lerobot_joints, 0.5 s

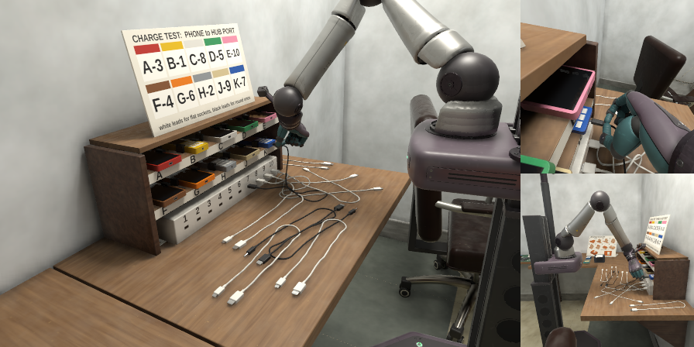R joints 35 54 42 109 81 -71 3, 539 -150 105, 45 -13 -88, -27 -96 1, 0, tips 18 37 106, 20 50 107, 7 44 72, -10 40 64, -21 40 58. Torso joints 744. Base. Camera 111 922 479, 40 -84 -37, -91 -41 -5
{"j1.pos": 34.7, "j2.pos": 53.7, "j3.pos": 41.9, "j4.pos": 109.0, "j5.pos": 80.9, "j6.pos": -70.6, "j7.pos": 2.9, "grip.pos": 0, "thumb_x.pos": 17.5, "thumb_y.pos": 36.8, "thumb_z.pos": 106.0, "index_x.pos": 20.1, "index_y.pos": 49.7, "index_z.pos": 107.2, "middle_x.pos": 6.5, "middle_y.pos": 43.6, "middle_z.pos": 71.9, "ring_x.pos": -9.7, "ring_y.pos": 40.1, "ring_z.pos": 63.9, "little_x.pos": -21.1, "little_y.pos": 39.6, "little_z.pos": 57.9, "t1.pos": 743.6, "forward.pos": 0.0, "left.pos": 0.0, "turn_left.pos": 0.0}

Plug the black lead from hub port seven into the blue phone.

{"j1.pos": 33.9, "j2.pos": 54.7, "j3.pos": 41.8, "j4.pos": 106.1, "j5.pos": 81.4, "j6.pos": -70.6, "j7.pos": 1.1, "grip.pos": 0, "thumb_x.pos": 20.8, "thumb_y.pos": 58.1, "thumb_z.pos": 92.8, "index_x.pos": 24.0, "index_y.pos": 31.6, "index_z.pos": 93.0, "middle_x.pos": 6.6, "middle_y.pos": 43.7, "middle_z.pos": 65.9, "ring_x.pos": -9.7, "ring_y.pos": 40.1, "ring_z.pos": 58.5, "little_x.pos": -20.9, "little_y.pos": 39.9, "little_z.pos": 54.5, "t1.pos": 743.7, "forward.pos": -0.2, "left.pos": 0.0, "turn_left.pos": 0.0}
